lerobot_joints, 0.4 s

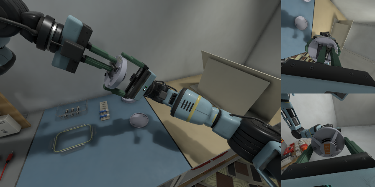R joints 99 15 -74 74 19 63 164, 514 73 320, -32 72 61, 26 -55 79, 99. L joints 115 44 -52 109 -82 70 -89, 519 88 346, 34 -74 -58, 22 -54 81, 17. Torso joints 378. Base. Camera 211 0 474, 79 0 -61, 0 -100 0
{"right_j1.pos": 98.7, "right_j2.pos": 15.3, "right_j3.pos": -73.9, "right_j4.pos": 73.6, "right_j5.pos": 18.8, "right_j6.pos": 63.5, "right_j7.pos": 164.0, "right_grip.pos": 90, "left_j1.pos": 115.5, "left_j2.pos": 43.6, "left_j3.pos": -52.2, "left_j4.pos": 109.4, "left_j5.pos": -82.0, "left_j6.pos": 69.8, "left_j7.pos": -89.1, "left_grip.pos": 16, "t1.pos": 378.3, "forward.pos": 0.0, "left.pos": 0.0, "turn_left.pos": 0.0}

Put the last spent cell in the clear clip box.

{"right_j1.pos": 98.7, "right_j2.pos": 15.2, "right_j3.pos": -73.9, "right_j4.pos": 73.5, "right_j5.pos": 18.8, "right_j6.pos": 63.5, "right_j7.pos": 164.0, "right_grip.pos": 81, "left_j1.pos": 115.1, "left_j2.pos": 43.4, "left_j3.pos": -52.1, "left_j4.pos": 109.0, "left_j5.pos": -81.4, "left_j6.pos": 69.8, "left_j7.pos": -89.9, "left_grip.pos": 16, "t1.pos": 378.3, "forward.pos": 0.0, "left.pos": -0.1, "turn_left.pos": 0.0}
